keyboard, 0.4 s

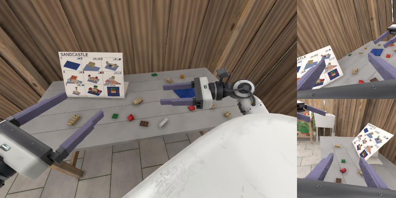R 68 316 335, -94 28 21, 21 -1 98, 77. L -202 245 211, 39 14 91, 90 14 -41, 128. Base. Camera 560, 0 72 70, 100 0 0

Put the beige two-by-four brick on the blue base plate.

R> a86 f24 w30 k2 e1 l5
